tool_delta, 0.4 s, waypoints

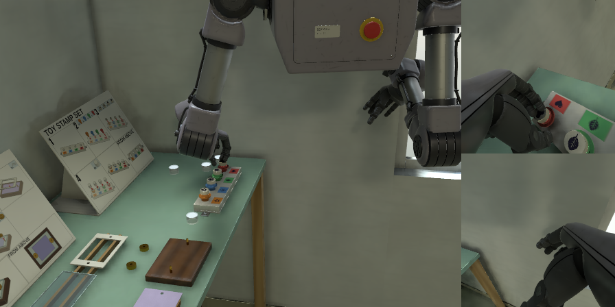R 404 527 1488, -57 82 10, 20 1 98, 96, tips 15 -12 123, 26 105 124, 5 106 125, -16 106 122, -40 102 103. L -69 687 1553, 1 100 1, -64 1 -77, 31, tips 15 -24 124, 23 -70 125, 5 -69 124, -11 -40 66, -27 -38 59. Base. Camera 759, -2 39 92, 100 4 0

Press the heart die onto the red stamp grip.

R500499500 L501503511499500500501t500500500i500500500m500499501r500500500l500500500 B500500500
